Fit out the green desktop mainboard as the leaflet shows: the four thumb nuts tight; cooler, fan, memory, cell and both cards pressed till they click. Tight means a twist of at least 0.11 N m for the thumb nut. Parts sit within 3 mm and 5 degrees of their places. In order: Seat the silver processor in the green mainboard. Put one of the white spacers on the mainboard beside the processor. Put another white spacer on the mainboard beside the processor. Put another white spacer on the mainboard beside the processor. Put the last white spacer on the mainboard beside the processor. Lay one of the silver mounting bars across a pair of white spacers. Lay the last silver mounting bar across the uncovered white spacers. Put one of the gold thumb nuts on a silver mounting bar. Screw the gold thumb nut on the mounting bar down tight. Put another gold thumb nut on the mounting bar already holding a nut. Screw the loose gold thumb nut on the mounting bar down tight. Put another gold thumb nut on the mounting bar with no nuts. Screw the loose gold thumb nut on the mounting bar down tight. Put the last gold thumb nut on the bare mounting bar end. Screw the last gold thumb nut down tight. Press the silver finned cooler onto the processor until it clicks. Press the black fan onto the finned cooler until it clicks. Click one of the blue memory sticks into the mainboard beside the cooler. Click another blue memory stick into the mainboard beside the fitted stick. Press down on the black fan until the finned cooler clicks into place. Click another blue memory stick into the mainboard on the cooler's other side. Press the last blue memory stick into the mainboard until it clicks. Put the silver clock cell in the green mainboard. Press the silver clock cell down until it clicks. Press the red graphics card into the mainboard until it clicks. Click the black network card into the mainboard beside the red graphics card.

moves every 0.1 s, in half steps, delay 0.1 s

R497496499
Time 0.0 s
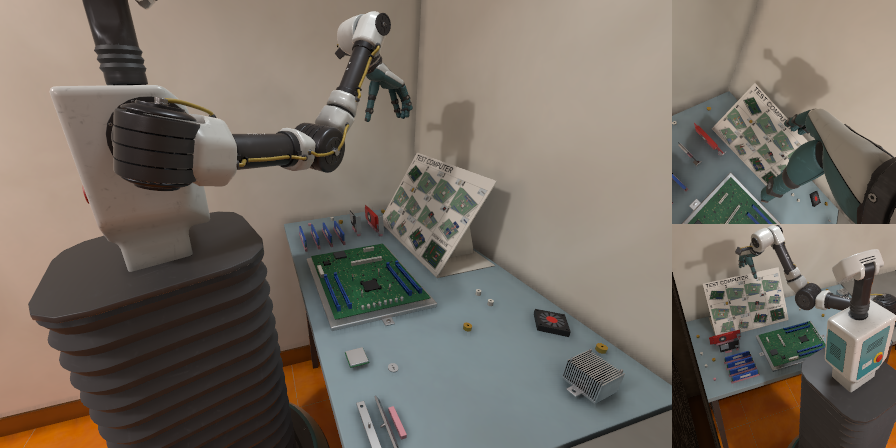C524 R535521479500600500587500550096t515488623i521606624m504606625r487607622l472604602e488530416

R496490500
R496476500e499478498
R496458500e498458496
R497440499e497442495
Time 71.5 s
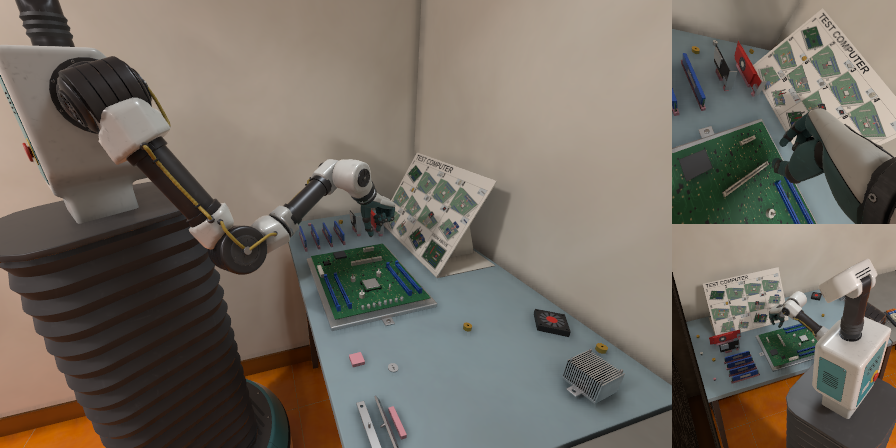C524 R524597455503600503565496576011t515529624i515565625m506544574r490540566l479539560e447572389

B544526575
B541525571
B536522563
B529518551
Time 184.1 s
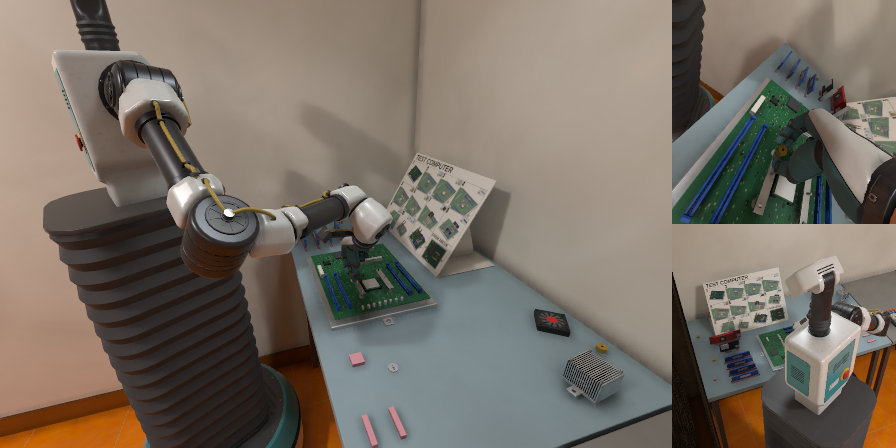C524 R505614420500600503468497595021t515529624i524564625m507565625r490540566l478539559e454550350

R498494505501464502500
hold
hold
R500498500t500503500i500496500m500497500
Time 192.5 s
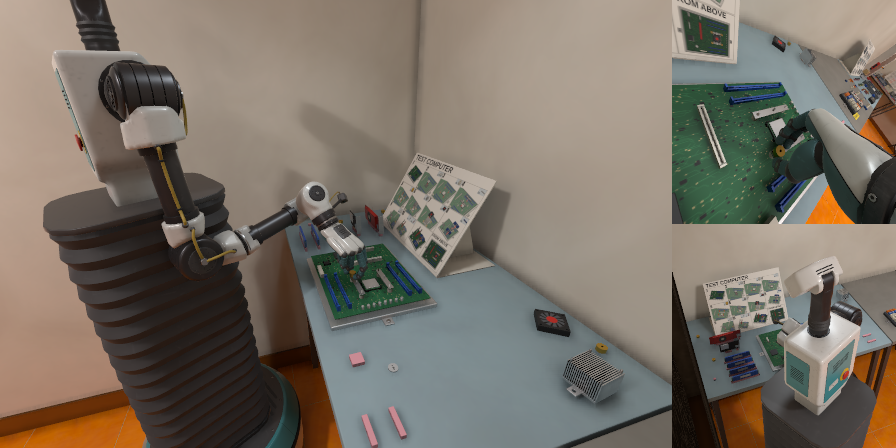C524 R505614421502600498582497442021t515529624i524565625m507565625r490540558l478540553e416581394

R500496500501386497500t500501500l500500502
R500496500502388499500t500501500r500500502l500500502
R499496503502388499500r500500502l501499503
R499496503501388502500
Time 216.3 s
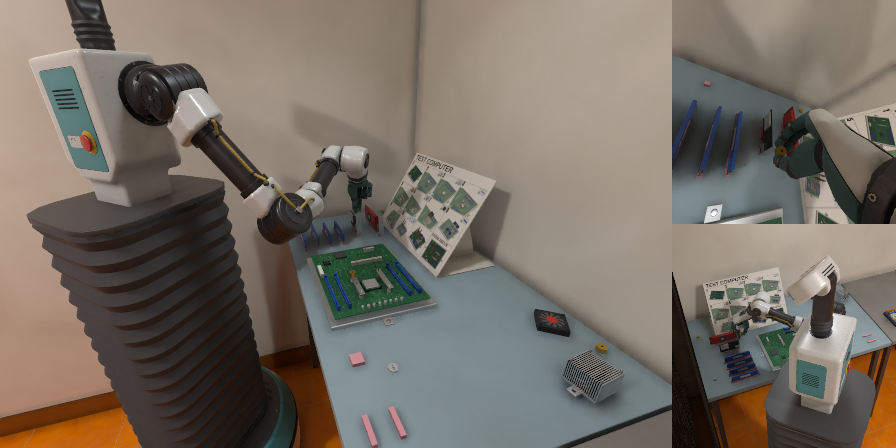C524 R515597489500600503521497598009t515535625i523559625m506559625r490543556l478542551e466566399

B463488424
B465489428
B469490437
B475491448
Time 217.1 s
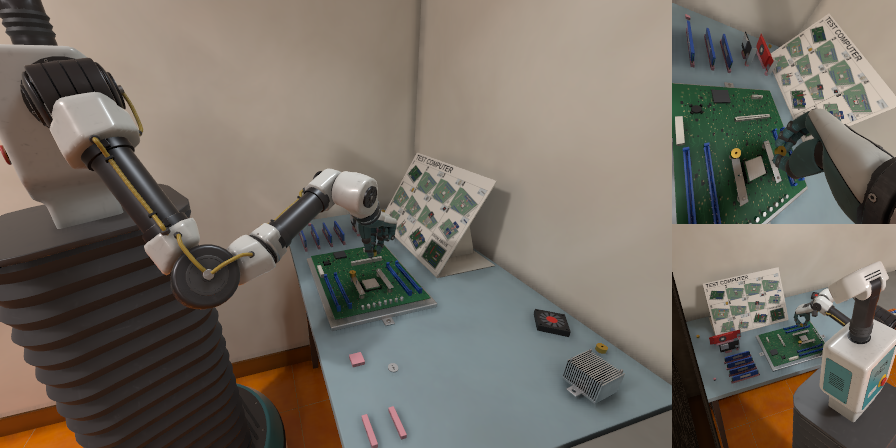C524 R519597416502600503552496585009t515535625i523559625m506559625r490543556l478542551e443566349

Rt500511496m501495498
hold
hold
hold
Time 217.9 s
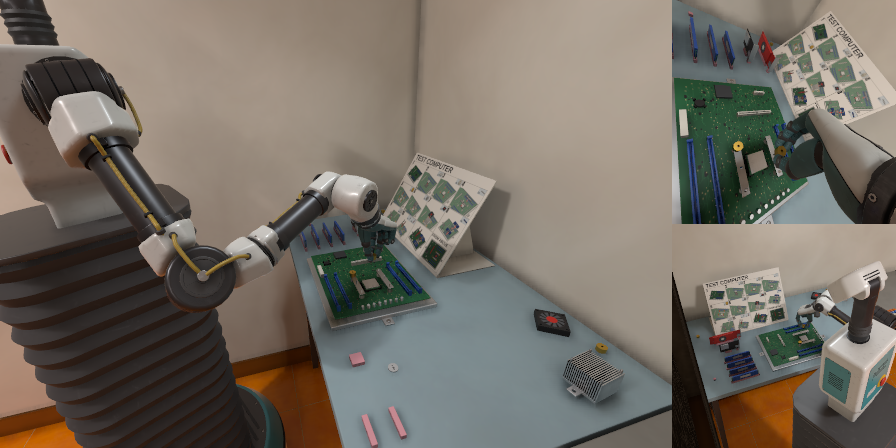C524 R518598414501600503551497586009t515535624i523558625m507559626r490543556l478542551e442565345

R465534450500486500500
R470532457502488499500
R479530470502490499500
R488526484500494500500
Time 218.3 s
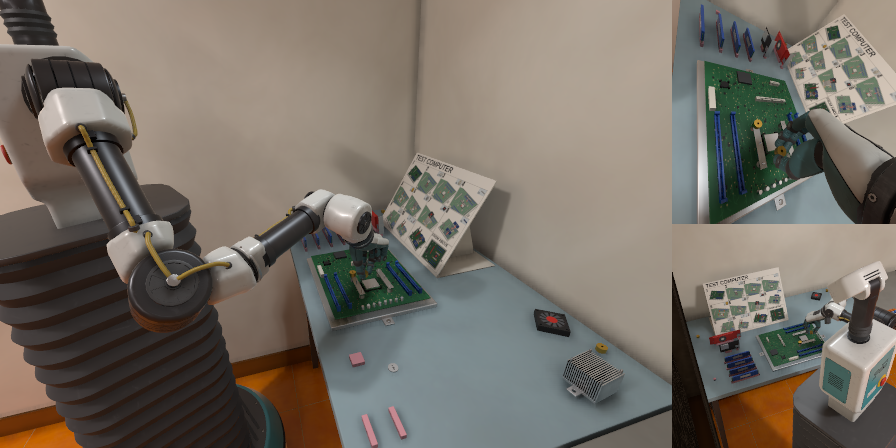C524 R511605404501600503543496590009t515535624i523558625m507559626r490543556l478542551e439559331

R494514496
R496506500
hold
hold
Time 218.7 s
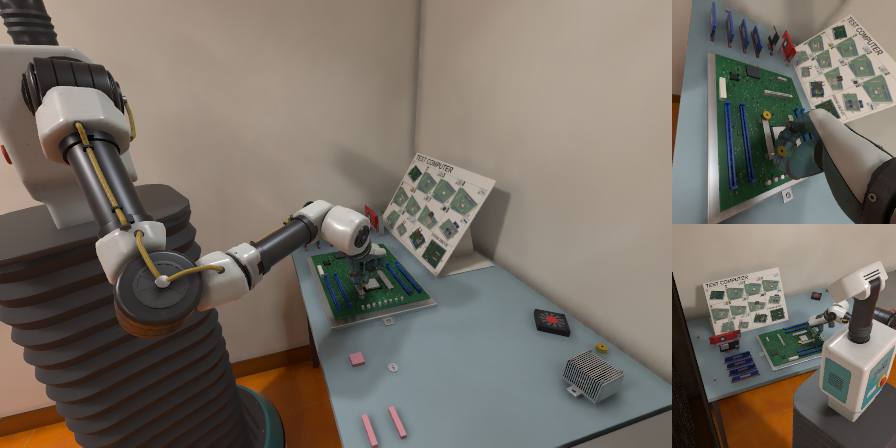C524 R510609402501600503541496591009t515535624i523558625m507559626r490543556l478542551e438559329

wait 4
R499498503
R499502503
R499506503
R499508503
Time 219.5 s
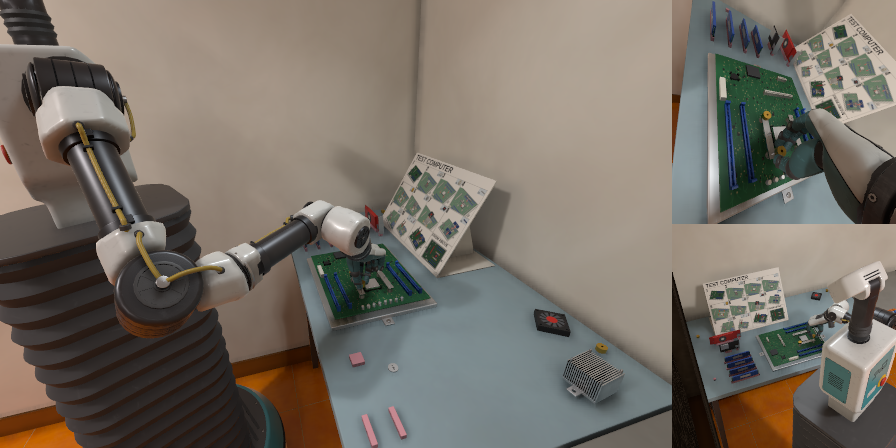C524 R510610402501600503541496591009t515535624i523558625m507559626r490543556l478542551e438559329

R499510503
R499510503
R499508503t502511497m499494498
R499506503
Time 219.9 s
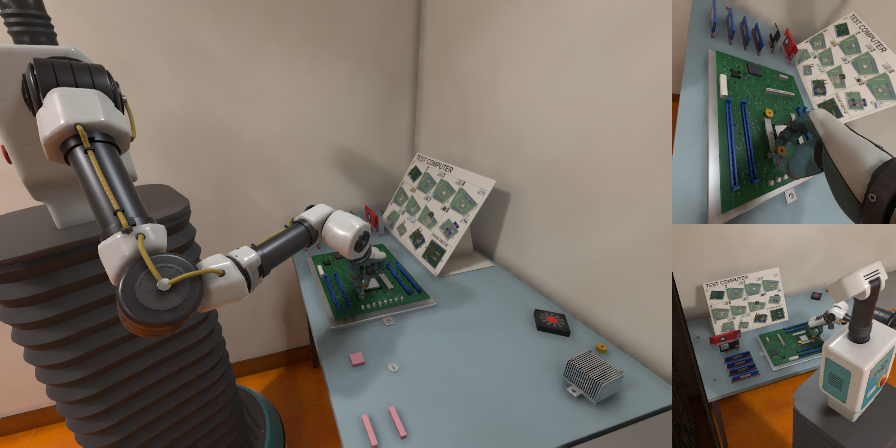C524 R510612402501600503541496591009t515535624i523558625m507559626r490543556l478542551e437561330

R498506501
hold
Rt501512496i499493497
R498498501
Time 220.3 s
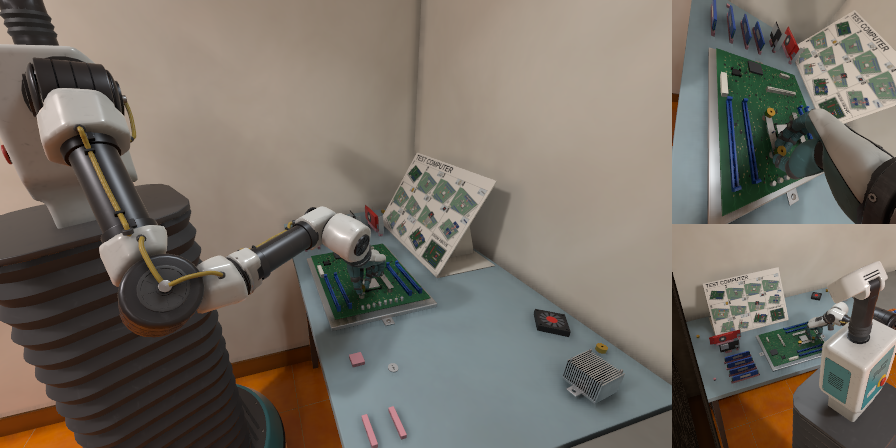C524 R510613402501600504541496591009t516535624i524559625m506559626r490543556l478542551e437561331

Rt500511497i499493498
R498498501500506500500
R498498501500534500500
R498498501500566500500
R497496504500590500500t501513496i498492497m500493497
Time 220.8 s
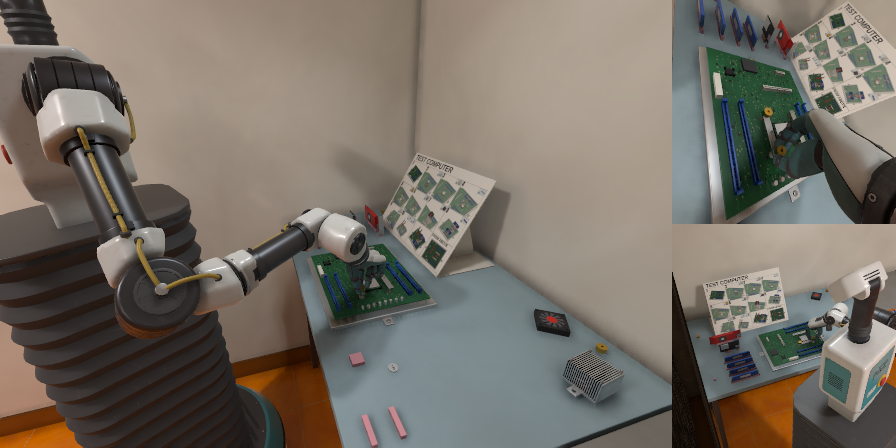C524 R510613402502600503552496585009t515535624i524558625m506559626r490543556l478542551e435562331

R497496504499598498500t501515495i498491497
R499498503499602498500
R499498503497608499500m500492497
R499498503498616501500
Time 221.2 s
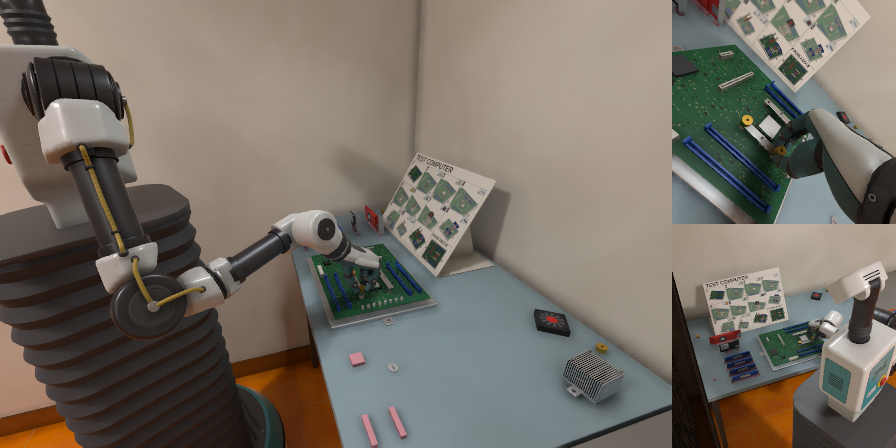C524 R510613403503600502593496536008t515535624i524558625m506559626r490543556l478542551e422574343

R500498504498620501500
R501498502497620499500
R501496502497622499500
R501496502498620501500
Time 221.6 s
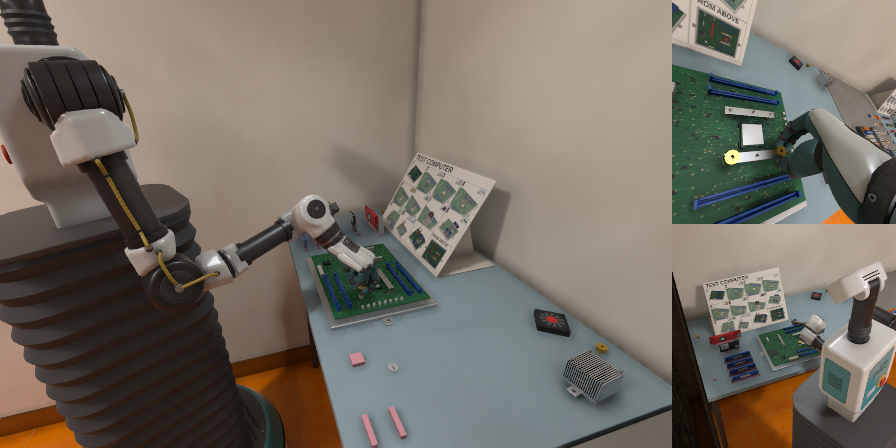C524 R510613403503600500590497458008t515535625i524558625m507558626r490543556l478542551e417580370

R501498502498620501500t502511497i498494498m499495498r500501500
R501496502498612501500t501509497i499495498m499496498
R500496500498572501500t500503499i500499499m500499499r499500500
R500496500500522500500t500499500i500501500m501501500r500499500
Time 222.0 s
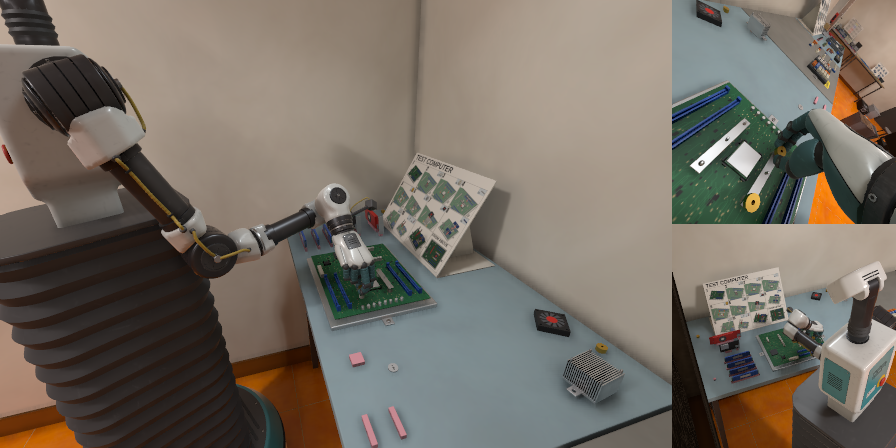C524 R510613403501600497535497406009t514534625i524558625m506559626r490543556l478542551e428576389

R497498499500462500500t501497500i500504500m501503500
R496498500500416500500t501496500i500506500m500505500
R495498498500390500500t501495499i500506500m500506499r500500503l501498502
R497496499501386497500t500497500m500504500r500499504l501497504
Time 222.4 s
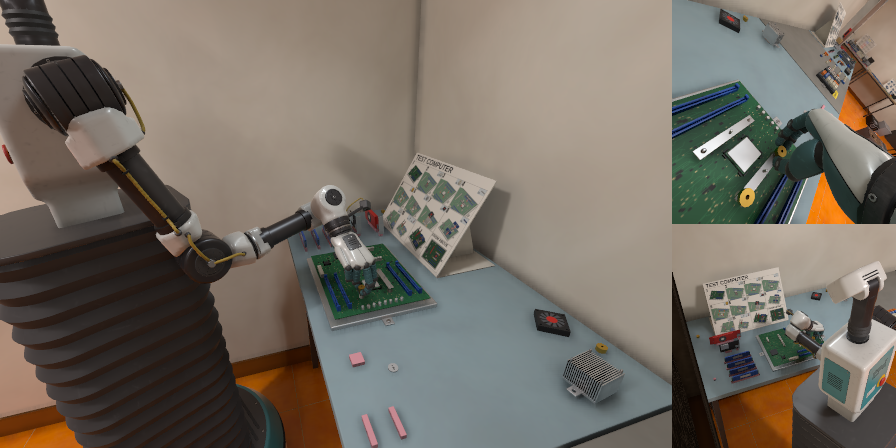C524 R510614403501600497561497421018t515530625i524562625m507563626r490542556l478542551e426577386

R497496499501384497500t500499500m500501500r500498507l500499504
R497496499502384499500l500499503
R497496499500386500500r500499504
R500496500502386499500t500501500i500499500r500500502l500500502
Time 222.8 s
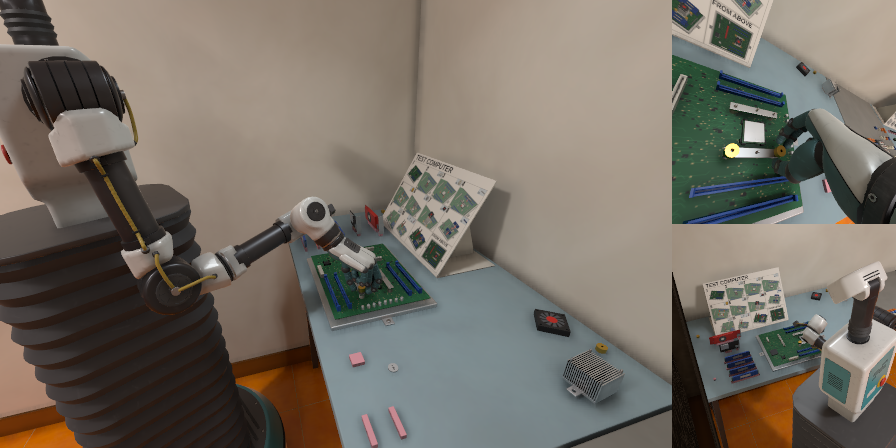C524 R510613403503600499599497486022t515528624i524565625m507565626r490540563l478540556e417580367

R498496501502388499500r500500502l500500502
R498494501502392499500r500500502
R498496501502398499500l500500502
R501496502503402501500l501500502
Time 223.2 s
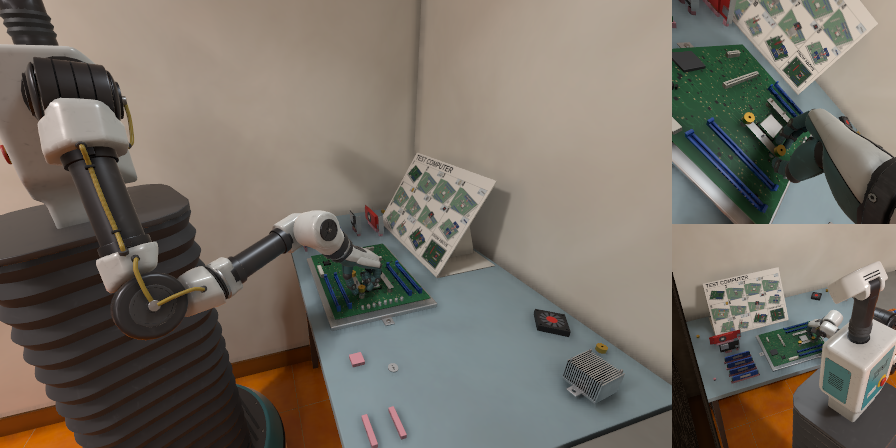C524 R510613402503600501583497556021t515529624i524564625m507565625r490540566l478539558e423573343

R501496502503404501500
R501494502503404501500
R501494502501404502500
R501494502501400502500
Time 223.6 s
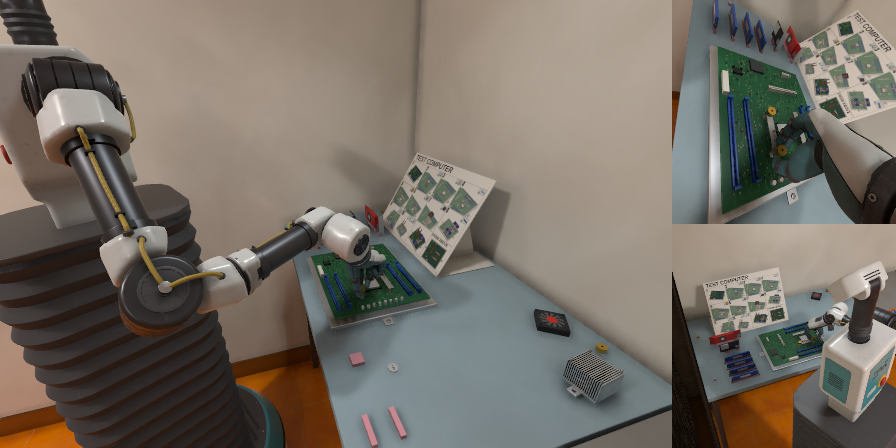C524 R510614402502600503532497595021t515529624i524564625m507565625r490540566l479539559e436562332

R501494502501398502500
R502494504503392501500
R500494504501390502500
R498494505502418504500
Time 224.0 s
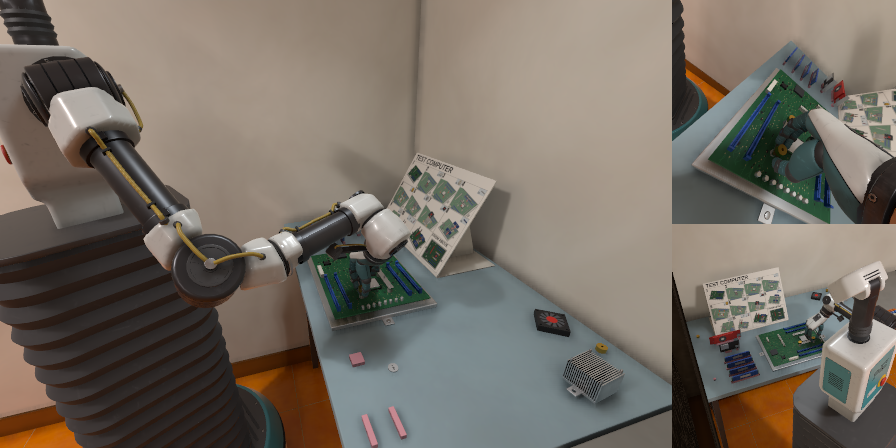C524 R510614402500600503465497594021t515529624i524564625m507565625r490540566l479539559e449560343

R497494504501458502500
hold
hold
hold
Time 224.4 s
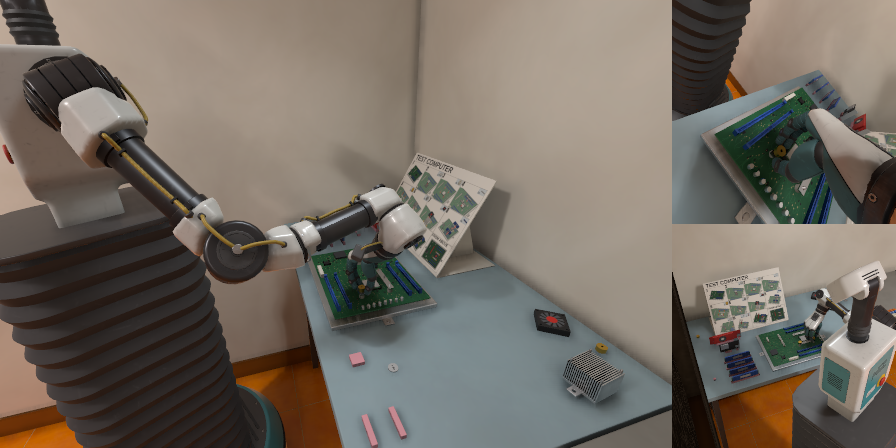C524 R510613403498600503441496580021t515529624i524564625m507565625r490540566l479539559e455560355

hold
R498496501500502500500t500504500i500497500m500496500
Rt500505500i500496500m500494500
R497496499500504500500t500505500i500496500m500494500
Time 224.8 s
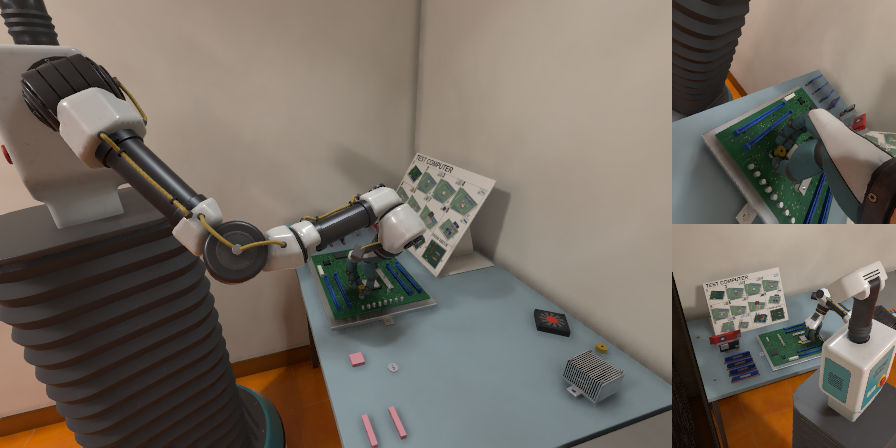C524 R510613402498600503441496581017t515531625i524563625m507563626r490540566l479539559e455560355

R496496502500514500500t500505500i500496500m500494500
R497498499498548501500t500500499i500496500m500499499
R497498499498584501500t500502499i499500500m499497499
R495498498500602500500t501509498i499498499m499496498r500500499l500500499
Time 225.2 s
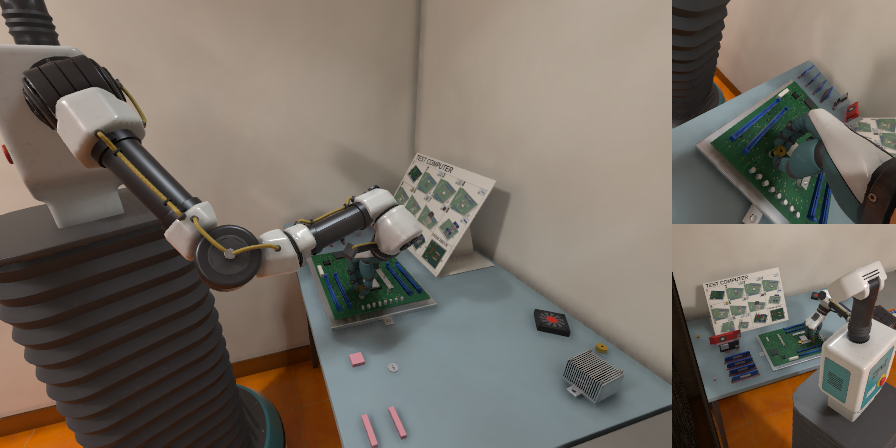C524 R510613403498600503458497591012t515533625i524559626m507560626r490540566l479539559e453560351

R496496500502604499500t501514496i498495498m499492497r500500497l500500497
R496496502502600499500t502516495i499492497m500491496
R496496502501598497500r500500497l501500497
R497496504501596497500m500491496r500500497
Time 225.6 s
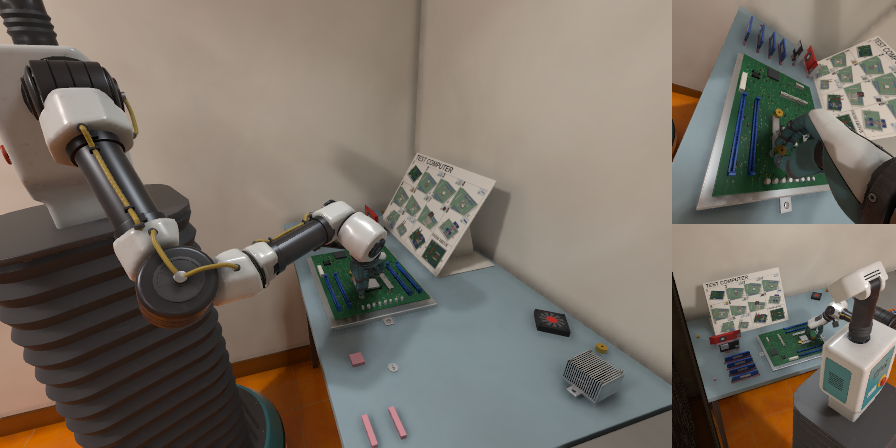C524 R510613402500600503525497597008t515536624i524559625m506559626r490540563l479540557e442560334

R497496504501596497500r500500497l501501498
R497496504500598500500r500500497l500500498
R497496504499604498500
R500496504499608498500r500501497l500500498
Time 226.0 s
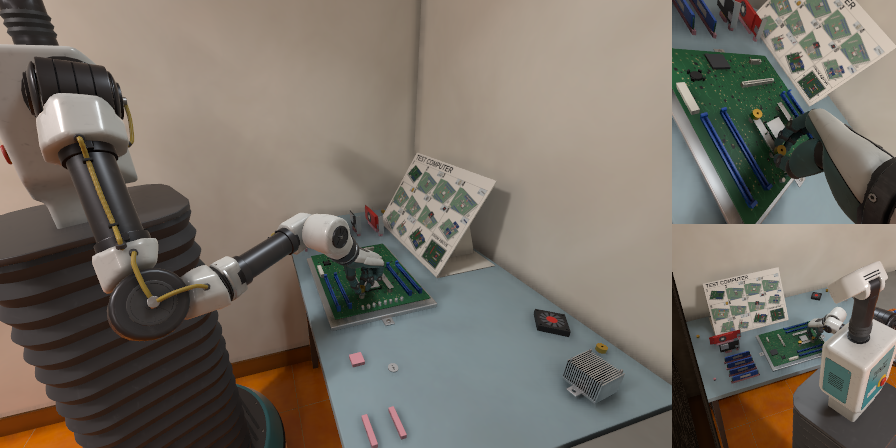C524 R510613402502600503578497562008t515536624i525559625m507559626r490540560l479540554e428568336

R500496504499612498500
R500496504497612499500
R502496504497614499500r499501499l500501499
R502496504498616501500
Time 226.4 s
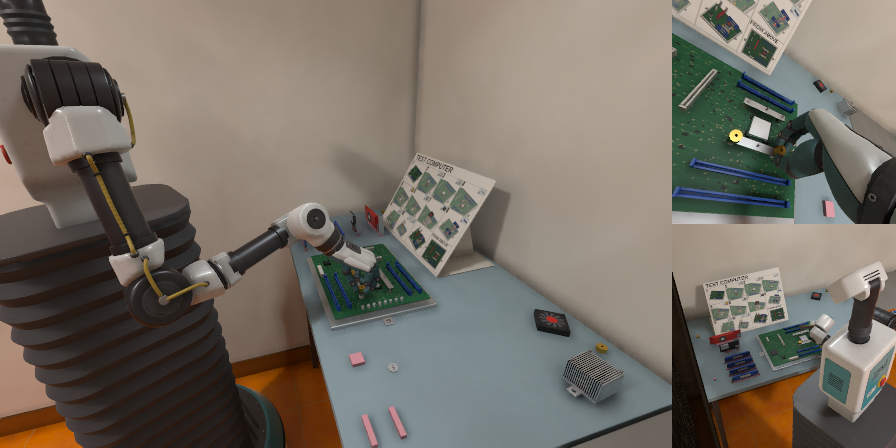C524 R510614403503600501600497493008t515536624i525559625m507559626r490541558l479540552e417579358

R501496502498616501500
R501496502498616501500r500501499l500501499
R501494502496616500500
R501494502496610502500t501513496i498495499m499494498
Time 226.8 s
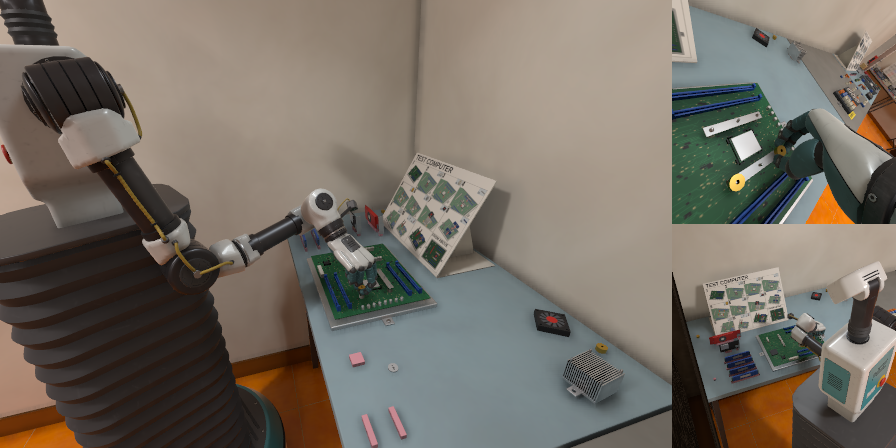C524 R510614403502600499566498425008t515535624i524558625m507558625r490542557l478542551e421579380

R500494500498574501500t500505499i499498500m500498499
R500494500498528501500t500499500i500501500m500501500r500499501l500499501
R497496499498468501500t501497500i501503500m501503500
R497496499500420500500t501496500i501506500m500505500
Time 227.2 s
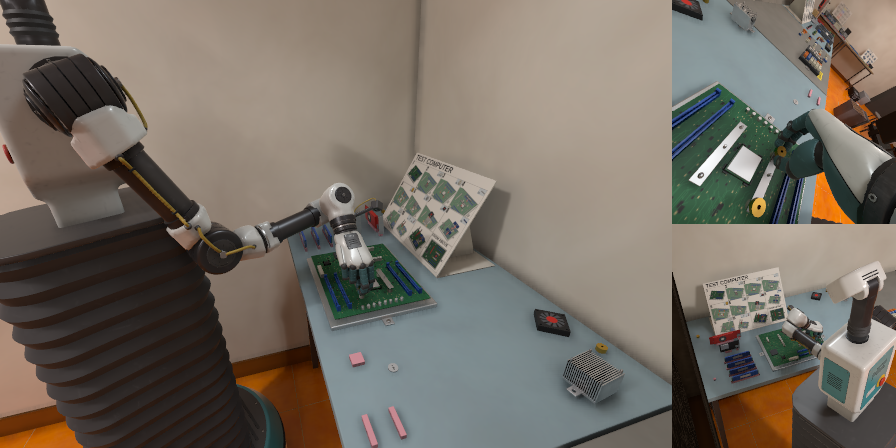C524 R510613403501600497533497406012t514533625i524559625m506559626r490541557l478541552e431574390

R495498498500394500500i500504500
R495496498499386498500
R496496500499384498500m500502500r500500501l501500501
R498496501502386499500r500500503l500500503
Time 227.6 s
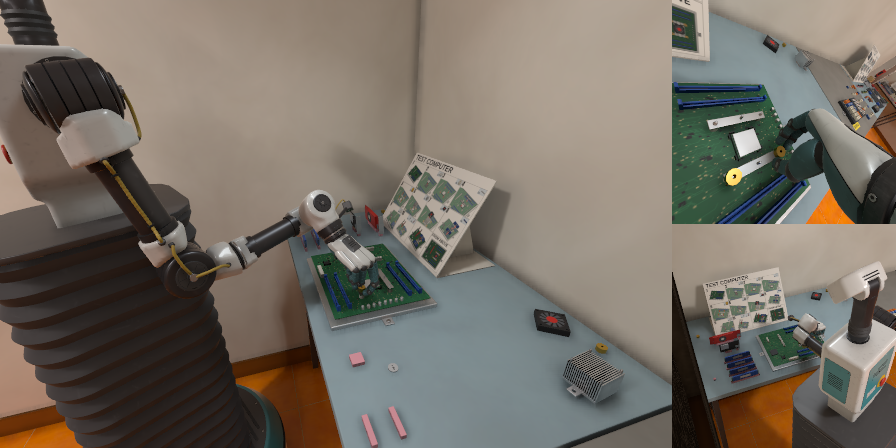C524 R510613403503600498586497448019t515530625i524564625m506564626r490541557l478541552e420579378

R500496500502386499500i500501500l500499503
R500498500502386499500r500501505
R498498501500388500500r500499505l500500502
R498496501500392500500r500499505l501500502
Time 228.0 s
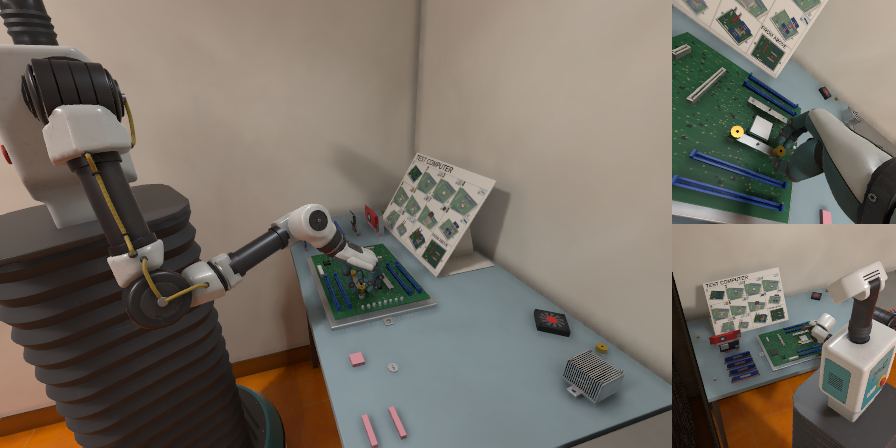C524 R510614402503600500598497521020t515529625i524564625m506565626r490541562l478540555e418578355

R498496501502396499500r500500502
R498496501503400501500r500500501l500500502
R500496500503404501500l500500502
R503496501501404502500r500500501
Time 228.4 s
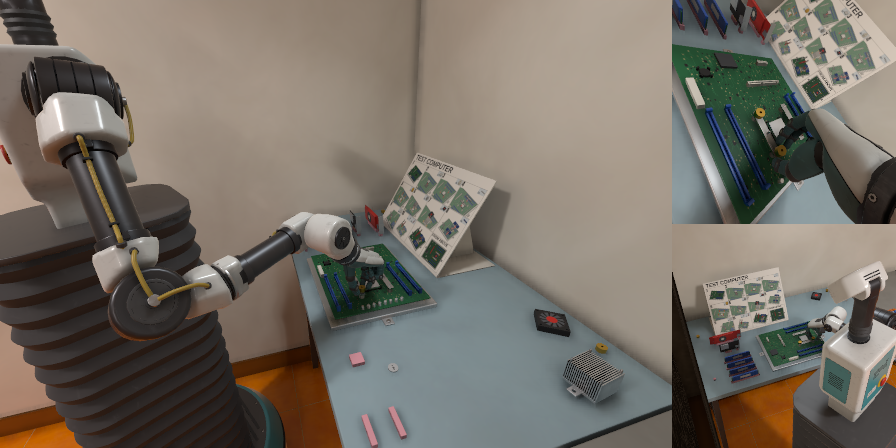C524 R510613402503600502561497579021t515529625i524564625m506565626r490540565l478540558e429567335

R503498501501404502500
R501496502501400502500l500499501
R501494502501398502500
R501494502501394502500l501499501
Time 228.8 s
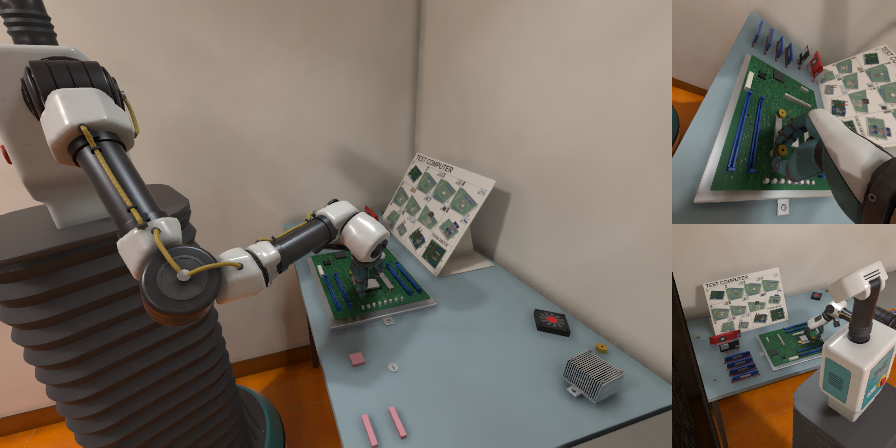C524 R510614402501600503501497600021t515529625i524564625m506565626r490540566l478539559e442560335

R500494504501388502500
R498494505502414504500
R497492504502454504500
hold
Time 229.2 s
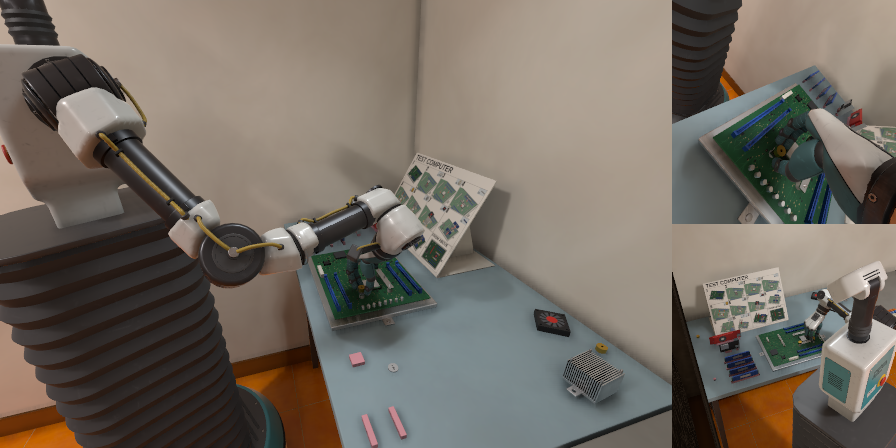C524 R510614403498600504443496582021t515529625i524564625m506565626r490540566l479539560e454560353

hold
R496496500
hold
Rt500504500i499498501m500497500
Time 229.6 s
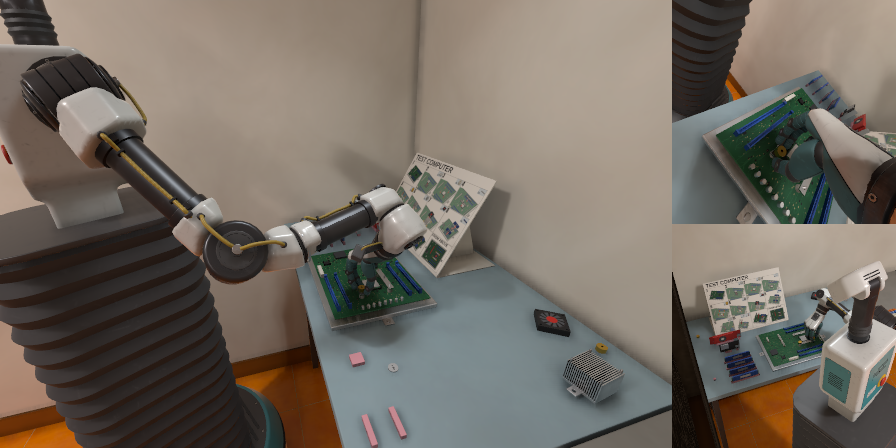C524 R510613402498600504441496581021t515529625i524564625m506565626r490540566l479539560e455560355

Rt500506500i499496501m500494500
R498498501499502498500t500506500i500495500
R498498501499504498500t500501499i500493499m500494499
R497498499500508500500i500493499m500499499
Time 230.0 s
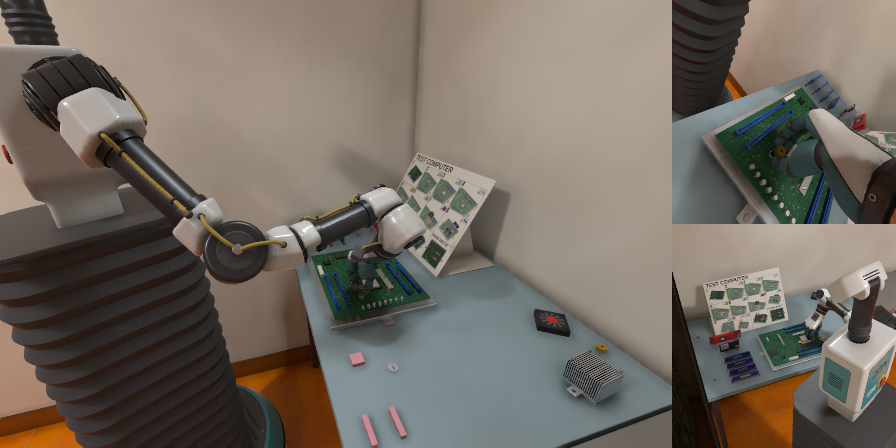C524 R510613403498600503442496581013t515533625i524560626m506560626r490540566l479539560e455560355

R497496499500536500500t500504499i500499500m500498499
R499498498500574500500t501511498i499498499m500496499r500500498l500500499
R496496497500600500500t502517495i498495497m499493497r500500497l500500497
R496496500500604500500t502517494i498492496m499492496r500500497l501500497
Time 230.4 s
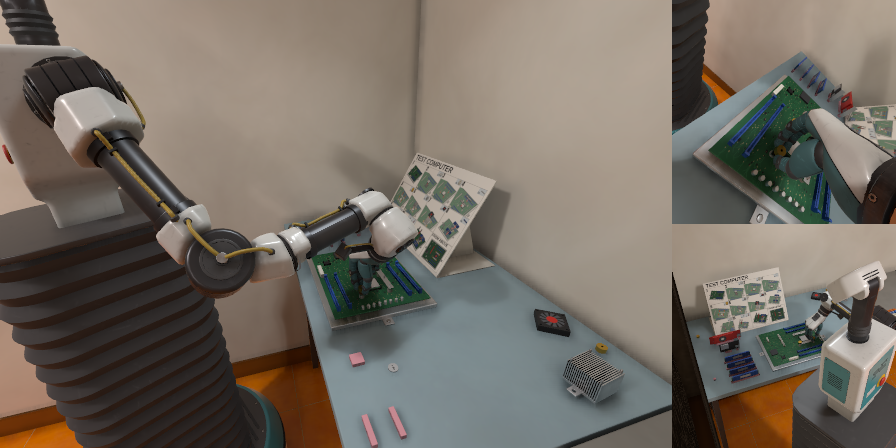C524 R510614402499600503470497595010t514535624i524559626m507559626r490540565l479539559e451560347

R495496503502602499500i498490497r500500497
R495496504502598499500t502514495i498490497r500500497l501501497
R497496504501596497500r500500497
R497496504499596498500r500500497l500500498
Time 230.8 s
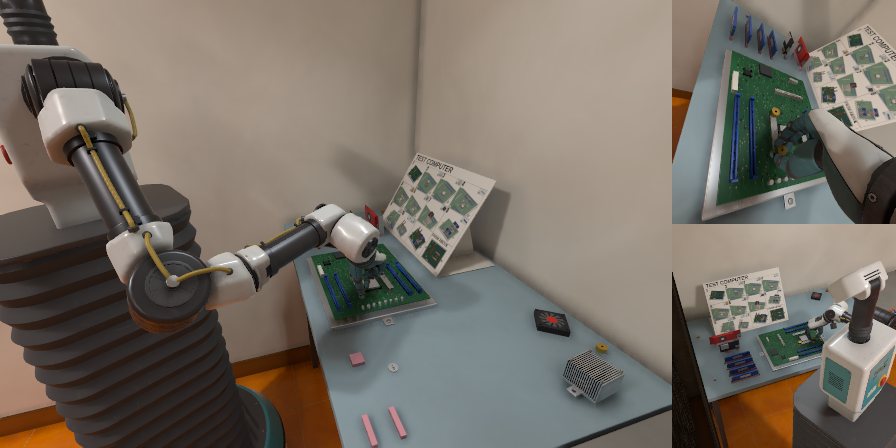C524 R510614402501600503536497593008t514536624i524559626m506559625r490540561l479540555e439560332

R497496504499598498500t503515495r500500497l500500498
R499496503499602498500
R499496503499606498500
R499496503499610498500r499501498l500501498
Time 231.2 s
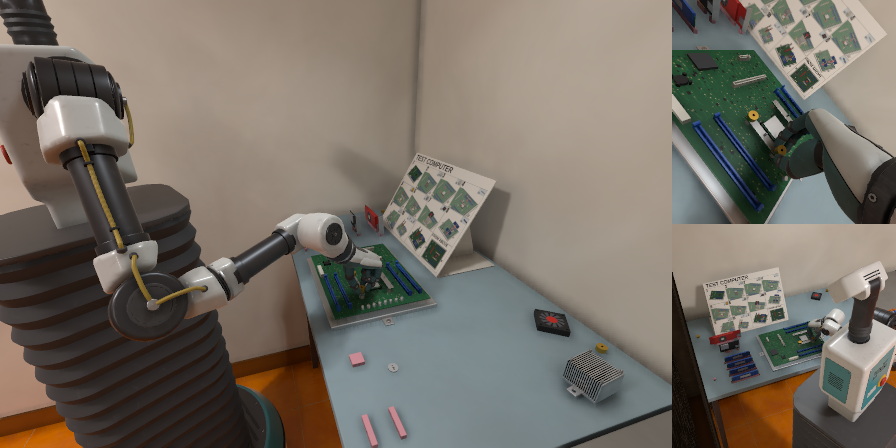C524 R510614402502600502586497551008t514536624i524559626m506559625r491540558l479540553e425571339

R500496504499612498500
R500496504497614499500
R501496502498614501500m500494498r500502499l500501499
R501496502498616501500
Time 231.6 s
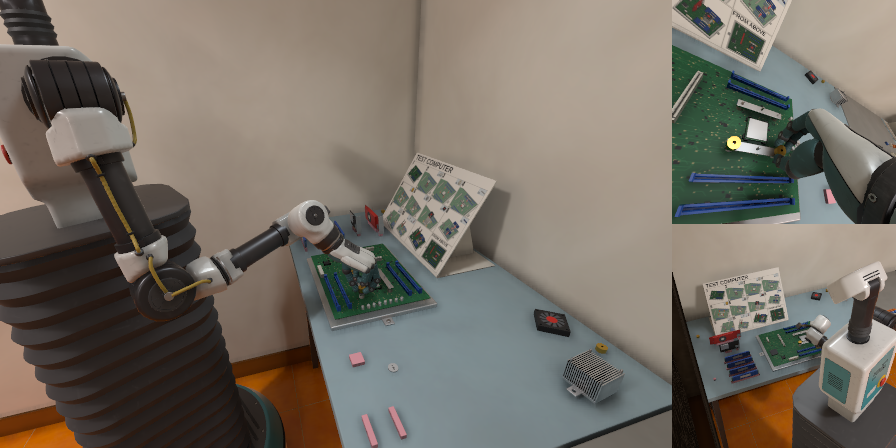C524 R510614403503600500598497479008t515536624i524559626m506558625r490541557l479541551e416580362

R501496502498616501500
R501496502498614501500
R501496502498612501500t502515495
R500494500498586501500t501507498i499496499m500497499
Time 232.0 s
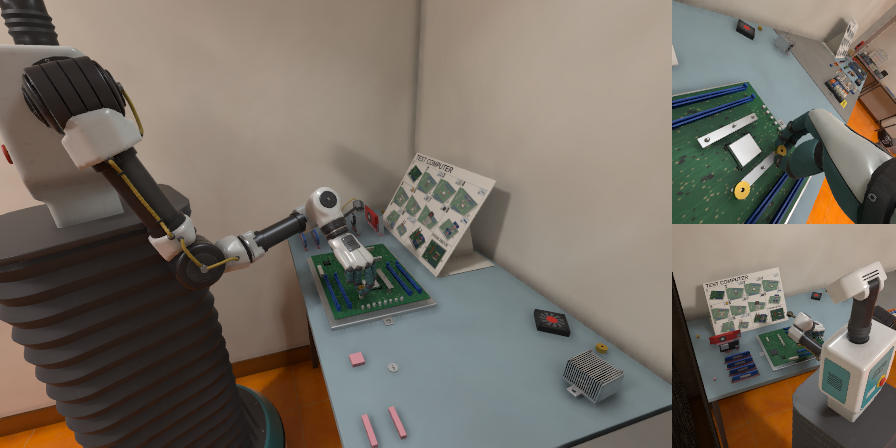C524 R510614403503600498556497417008t514535624i524558625m506558625r490542556l478542551e423578383

Rt501500500i500501500m500501500
R497496499498486501500t501498500i500503500m500502500
R497496499499432503500t501496500i500505500m500504500
R496498500500398500500t501496500i500505500m500505500r500499502l500499502
